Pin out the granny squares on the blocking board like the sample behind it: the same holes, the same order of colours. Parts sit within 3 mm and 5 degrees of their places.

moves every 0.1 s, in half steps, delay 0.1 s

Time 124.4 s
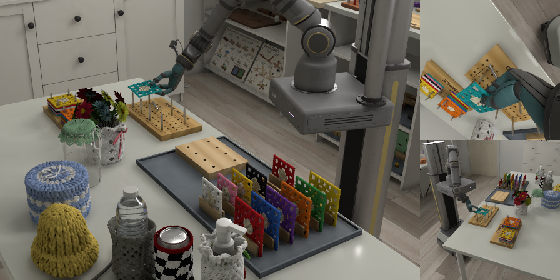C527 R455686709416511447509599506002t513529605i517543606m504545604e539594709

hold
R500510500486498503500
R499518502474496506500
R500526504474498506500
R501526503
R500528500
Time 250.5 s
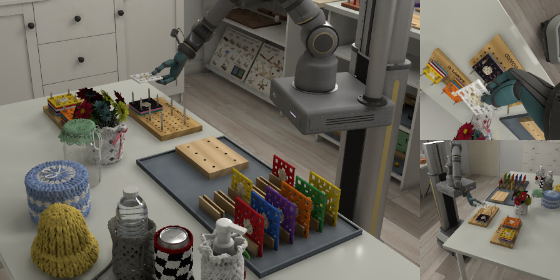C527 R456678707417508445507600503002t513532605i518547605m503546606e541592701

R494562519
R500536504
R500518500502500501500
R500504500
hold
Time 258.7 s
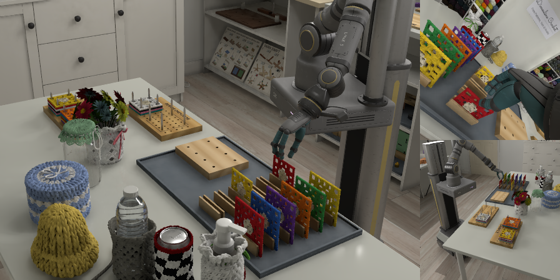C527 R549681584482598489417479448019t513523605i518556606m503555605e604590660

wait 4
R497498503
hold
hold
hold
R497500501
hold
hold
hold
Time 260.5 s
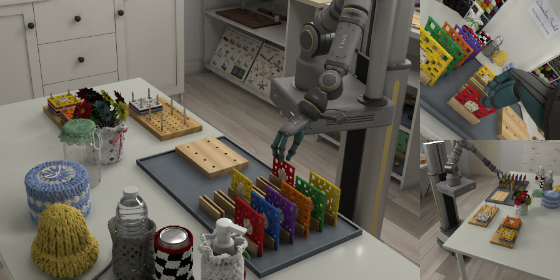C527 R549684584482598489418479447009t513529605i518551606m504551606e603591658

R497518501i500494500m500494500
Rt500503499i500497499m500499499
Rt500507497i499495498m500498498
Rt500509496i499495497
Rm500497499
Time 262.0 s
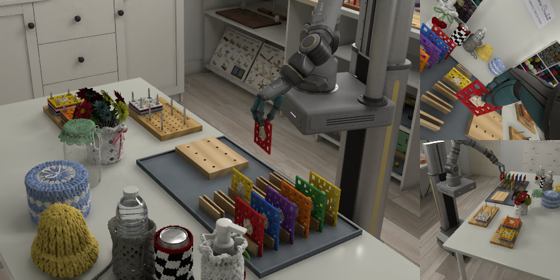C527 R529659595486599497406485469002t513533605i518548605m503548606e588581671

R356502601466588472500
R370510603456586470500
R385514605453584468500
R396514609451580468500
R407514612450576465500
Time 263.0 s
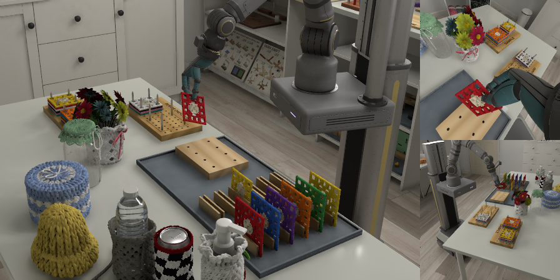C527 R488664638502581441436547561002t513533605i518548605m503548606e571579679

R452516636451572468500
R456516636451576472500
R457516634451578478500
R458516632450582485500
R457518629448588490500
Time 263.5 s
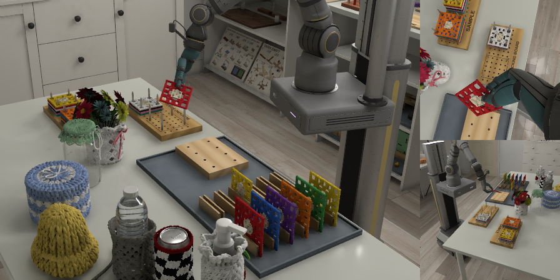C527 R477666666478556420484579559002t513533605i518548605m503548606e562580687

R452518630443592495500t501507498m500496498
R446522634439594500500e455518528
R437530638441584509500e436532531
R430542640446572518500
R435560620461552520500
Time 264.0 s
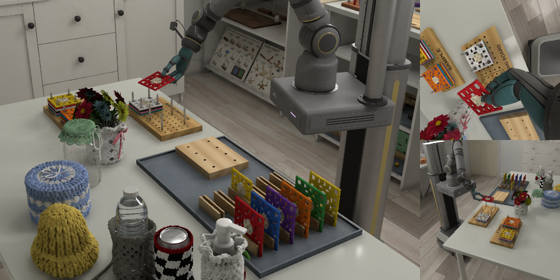C527 R462671697425520436512598516002t513533605i518548605m503547605e550585695

R447578591475530517500
R466578553489514510500
R483566523
R495542507
R500522500
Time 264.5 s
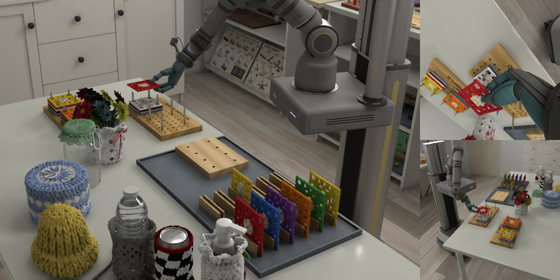C527 R455685710416507446506600503002t513533605i518548605m503547605e536597701

hold
hold
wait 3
R501500498
hold
R501500498
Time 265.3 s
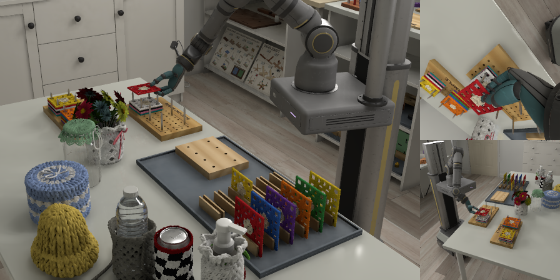C527 R455686710416507446506600504002t513533605i518548605m503547605e536598701

hold
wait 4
R501504503504498506500t499508497m501498499
R503508503509496510500
R503512503513496499500
R502510501518496484500
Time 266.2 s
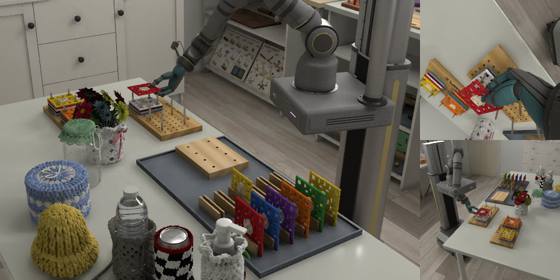C527 R455687710416506445503600506002t513533605i518548605m504548605e536598701

R498508499520498474500
R496510498522500470500
R495510498518500473500
R496510498514502478500
hold
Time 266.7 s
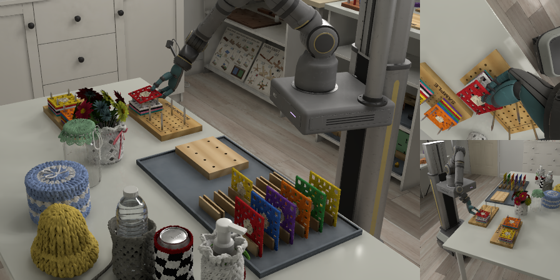C527 R455690710420526446518596519002t512533605i518548605m504548605e536597697

R497502501
hold
hold
hold
R500498500501500498500t501506498i500497499
Rt500502500i500499500m500499500
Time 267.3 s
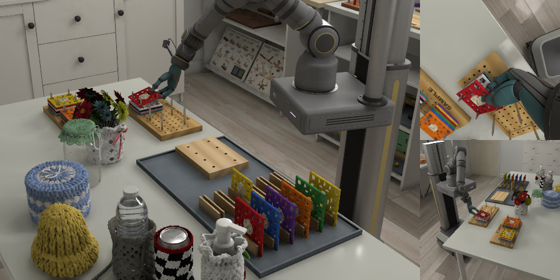C527 R455691710421532448524594522002t512533605i518548605m504548605e536598695

R498496499505498493500t500499500i500501500m500501500
R498494499507498488500t500499500i500501500m500502500
R497492497512500481500t500498500i500502500m500502500
R495492496516500474500t500498500i500503500m500503500
R497496497521500468500t500493500i500506500m500506500
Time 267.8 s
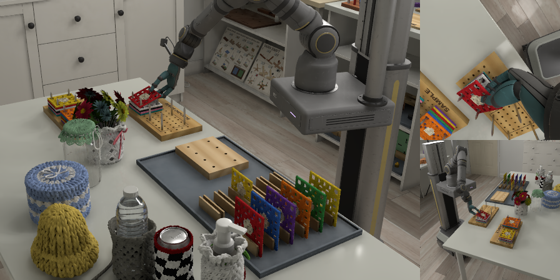C527 R455690710424539449529592526006t513531605i518549605m504550605e536598693

R498500499524500465500t500493500i500506500
R503502503524500465500i500504500
R508504506522502466500
R513504510521508461500
R516506509520512459500
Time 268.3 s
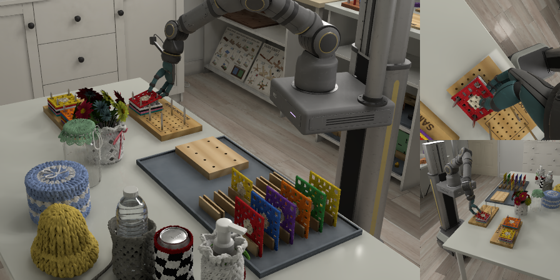C527 R456691710438566458553575541019t512524605i518556605m504555605e533604683

R508508506514510469500
R502510501507506484500
R495508498
R490504493
R492502494
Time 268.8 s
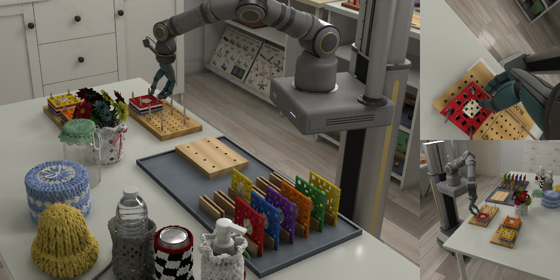C527 R457693711448579467566561543019t512523605i518556605m504555605e530610681

R496496498
R512480507
R526456509
R539430480500496500500e544448474
R546414439504490502500
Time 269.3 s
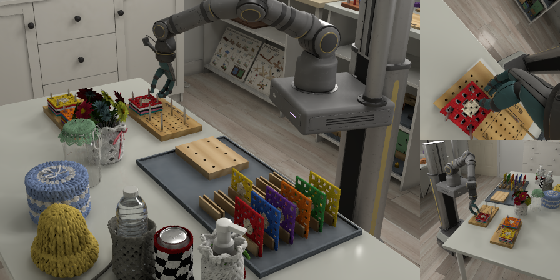C527 R458690711448579467566562543019t512523605i518556605m504555605e532608681

R552426390510470502500
R557448359517448505500
R557472350525426509500
R551484354530414511500
R547488363534408513500
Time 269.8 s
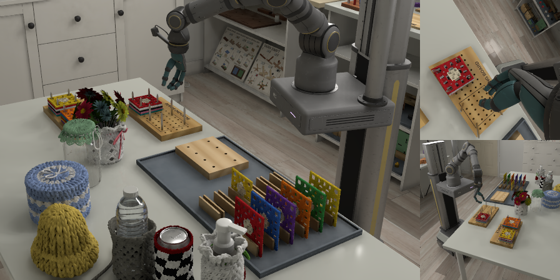C527 R469677689455580461550559563019t512523605i518556605m504555605e549595669

R542490368535406515500
R543490371535406515500
R543490371535406515500
R546490370537408516500
R546490370536410518500
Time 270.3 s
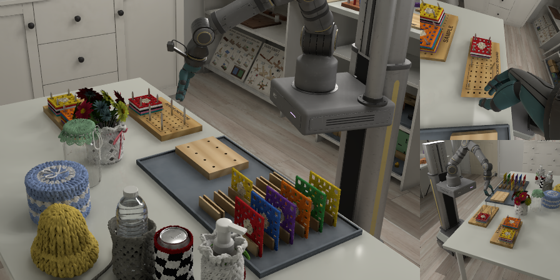C527 R481675658476588459482537591019t512523605i518556605m504555605e570589661

R548492370536410518500
R548492370536410518500
R550492371537410516500
R552492372534408517500
R553492373534406517500
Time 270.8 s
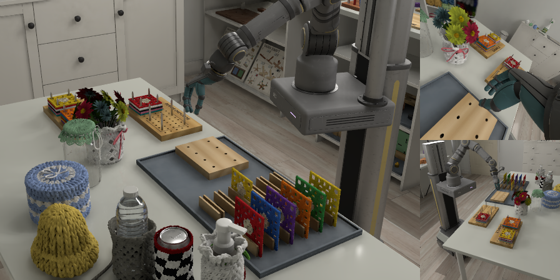C527 R490673633487595472428511569019t512523605i518556605m504555605e581590657

R554494375532404516500
R556494376530402517500
R559494375527400518500
R565492367524398519500
R568494359522402520500
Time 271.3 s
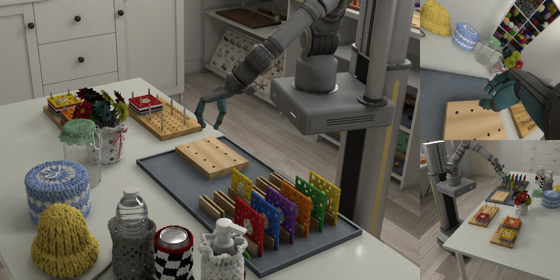C527 R503672606489599488401490505019t512523605i518556605m504555605e588591655

R572498350514418517500
R572506350507438514500
R563524366500464509500
R549542393
R529552434497494501500
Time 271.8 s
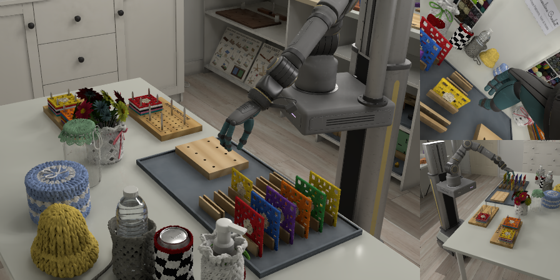C527 R518673575483598491416480449019t512523605i518556605m504555605e589596651

R511550470
R501534494
hold
hold
hold
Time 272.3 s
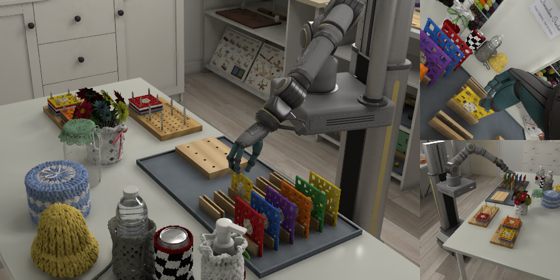C527 R521682566482598490418479447019t512523605i518556605m504555605e590604644

hold
hold
hold
hold
R498498504
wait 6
R498522499498502499500t500508499i500495500m500495500
R498542499
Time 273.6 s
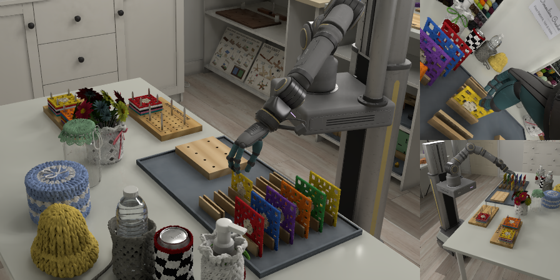C527 R521682567482598489418479447019t512523605i518556605m504555605e590604644

R498546499i500495500m500495500
R499530502500500500500t500504500i500494500m500495500
Rt500503500i500495500m500495500
Rt500503500i500494500m500495500
Rt500501500i500498500m500499500
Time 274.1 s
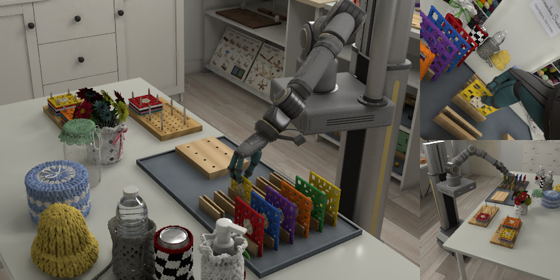C527 R521688566482598489417479448004t513531604i518548606m504548606e591609642

Rt501505498i499496498m500499499
Rt501507497
R497498501t501508498i499495498m500497499
R497474501
R497444503i500494498
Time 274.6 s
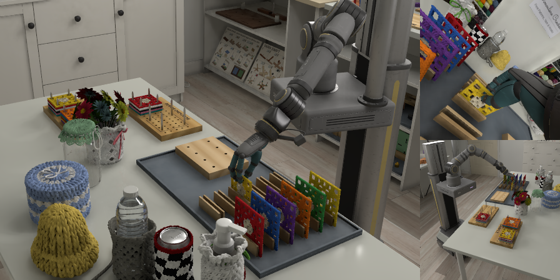C527 R521688566482598489417479448002t513532604i517547606m504548606e590608642

R492400508502500496500
R482370516503502493500
R457362544506508485500
R431380577506514476500
R410420611498528464500
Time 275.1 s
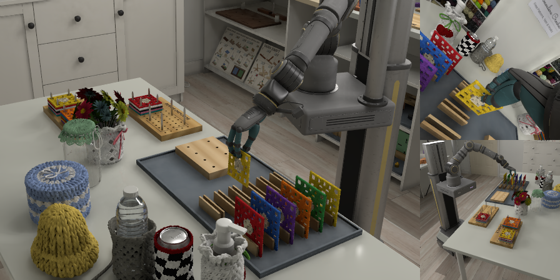C527 R518669569486599491416483449002t513532605i518546605m504547606e585597650

R399460632487544455500
R402492639474560449500
R412506636464570447500
R425512633460576447500
R433514634457576448500
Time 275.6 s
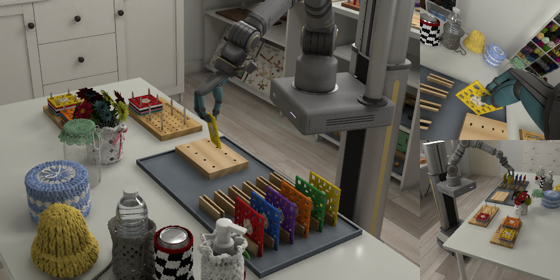C527 R498660597516596476402512485002t513532605i518546605m504547606e569585668

R440516637455576452500
R445516640456574455500
R454516641456572457500
R459516644455572458500
R463518645452572459500t500508497i500496499m500497498
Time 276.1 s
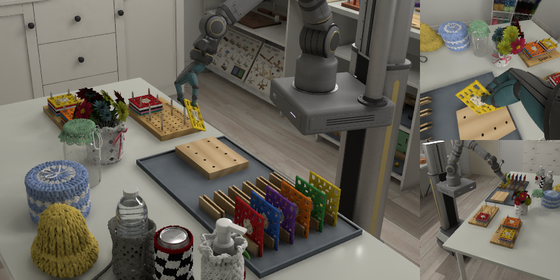C527 R487662622522576439414544524002t513532605i518546605m504547606e564582678

R465518644451574461500
R466518642452574464500
R466516642454576465500e482500531
R465518640453580467500
R465518635453582467500
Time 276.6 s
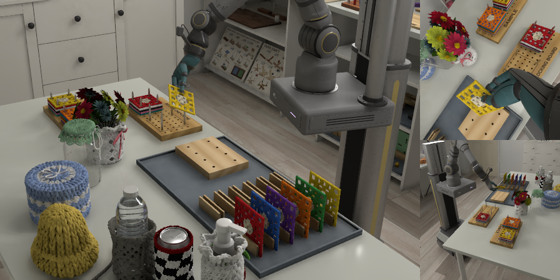C527 R478665655493543410455579541002t512532604i518547606m504547605e559581690

R462518632453586468500
R458516630454588471500
R453518632452592475500
R446520634453590477500
R438530637458580486500
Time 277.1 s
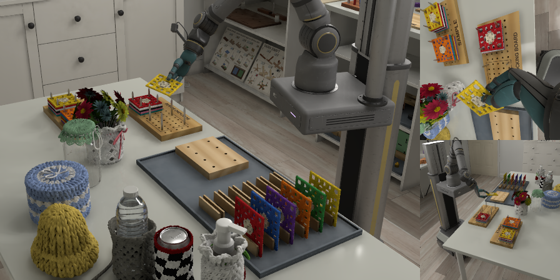C527 R468668684442518420497597524002t512532604i518547606m504547605e553583696

R434544635468566493500
R445564611480544500500
R460578581490526502500
R479576543
R492562518e461542505
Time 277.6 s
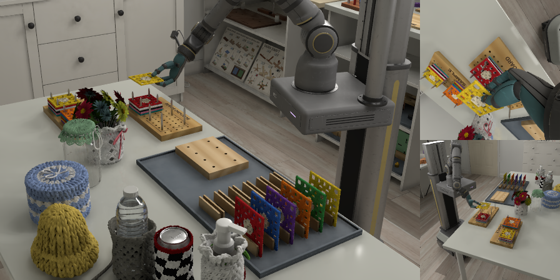C527 R455680709417507445506600504002t512532604i518547606m504547605e539594702

R498536505
hold
hold
hold
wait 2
R501500498
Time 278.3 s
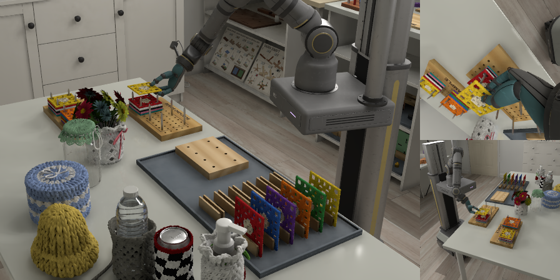C527 R455686710416507446506600504002t512532604i518547606m504547605e536597701

hold
R501500498
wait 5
R500504500502502496500
R500506500504504491500
R501506498510504482500
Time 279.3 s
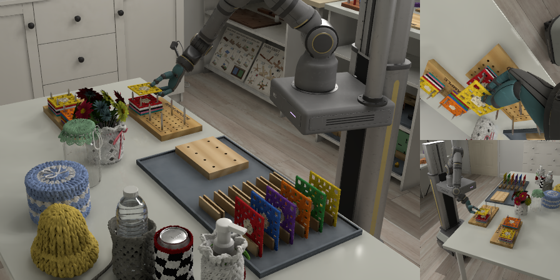C527 R455687710416509447508600504002t512532604i518547606m504547605e536597701

R499504497516502474500
R498502499518500469500i499495498m500498499
R496502498520500469500
R495504498518500473500
R495506498516500479500
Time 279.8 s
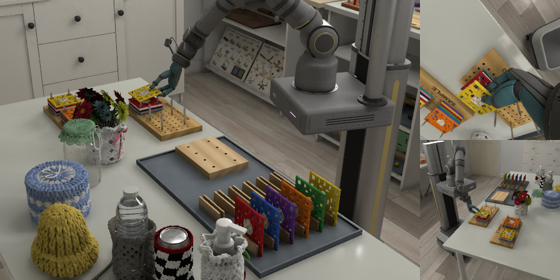C527 R455688709420532450528595516002t512532604i518546605m504547605e537596695

hold
hold
hold
hold
R500498500501502498500t501506498i500497499m500498500
Rt500502500i500499500m500499500
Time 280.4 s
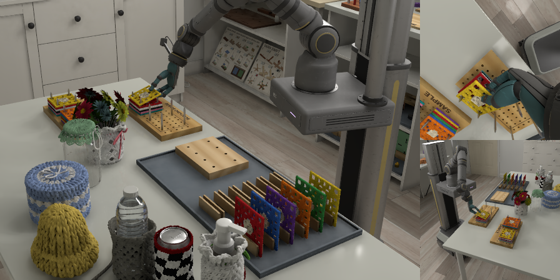C527 R455689709422539451533592520002t512532604i518546605m504547605e536597693

R498496499503500493500t500499500i500501500m500501500
R496494498507500490500t500499500i500501500
R495494498512500481500t500498500i500502500m500502500
R495494498516500474500t500498500i500503500m500503500
R496496498521500468500t500495500i500506500m500506500
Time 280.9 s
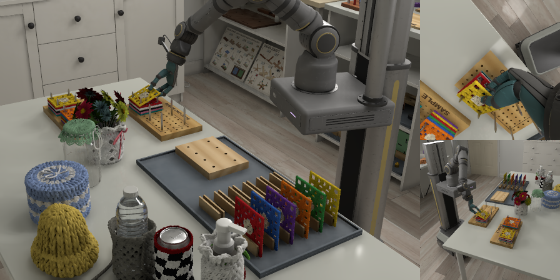C527 R454689709424545453538589523006t512530605i518548606m504549606e536598691

R498498499522500464500t500494500i500507500m500506500
R505502504524500465500t501495500
R509504508523500467500
R517506512520498469500
R517506512516496472500
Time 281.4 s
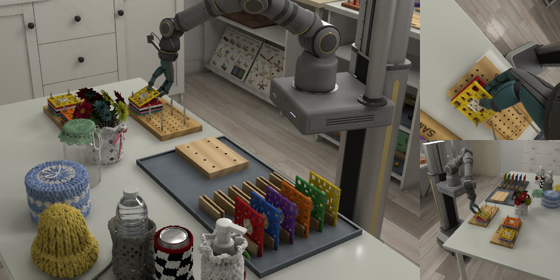C527 R455689710438569462559572536019t513524605i518556606m504555606e533604684

R512508507
R504508502506498492500
R495508498
R490504493
R491502496
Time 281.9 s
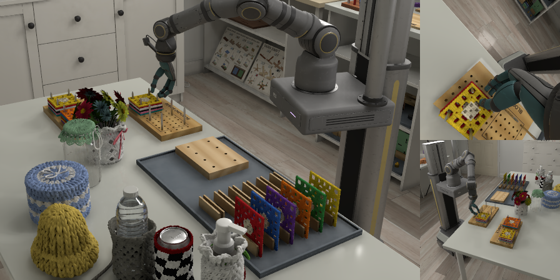C527 R457692711448579467566561543019t513524605i518556606m504556606e531609682

R498498499
R512482507
R525460518
R532428521
R533408523
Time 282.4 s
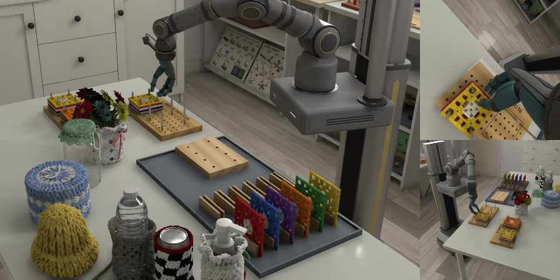C527 R458689711448579467566561543019t513524605i518556606m504556606e532607682

R527410518
R520426513
R510456507
hold
hold
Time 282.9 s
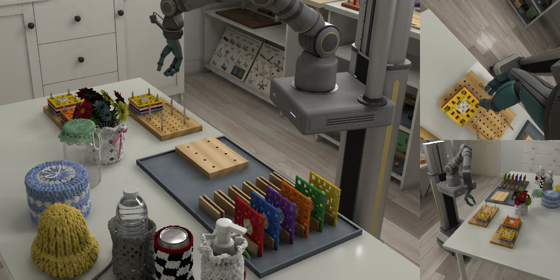C527 R464672715448579467566562543019t513524605i518556606m504556606e539597683

hold
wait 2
B500501500
B497508500
B493522500
B489536500
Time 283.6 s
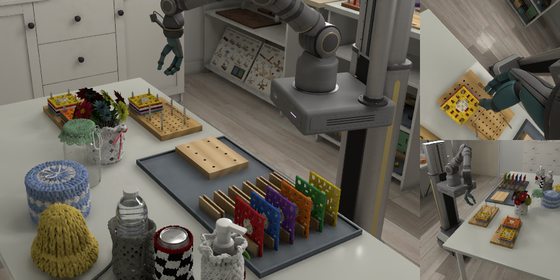C527 R465673712448579467566561543019t513524605i518556606m504556606e541597679

R504496495500500500500 B486547500
B483553500
B483554500
B485549500
B488539499
